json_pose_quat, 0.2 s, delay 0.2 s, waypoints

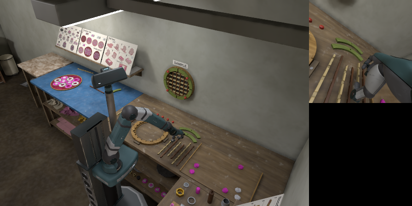R 293 493 100, 0 0 -100, 45 89 0, 30, tips 16 16 107, 16 78 108, 6 43 74. Base. Camera 878 -644 1393, -47 66 -59, 82 57 -1
{"arm": {"position": [0.293, 0.493, 0.100], "rotation": [0.000, -0.232, -0.973, 0.002], "gripper": 0.030, "thumb": [0.016, 0.016, 0.107], "index": [0.016, 0.078, 0.108], "middle": [0.006, 0.043, 0.074]}, "base": [0.000, 0.000, 0.000]}

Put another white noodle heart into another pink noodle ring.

{"arm": {"rotation": [0.002, -0.230, -0.973, 0.001], "gripper": 0.031, "index": [0.016, 0.079, 0.108], "middle": [0.006, 0.043, 0.075]}, "base": [0.025, 0.000, 0.002]}
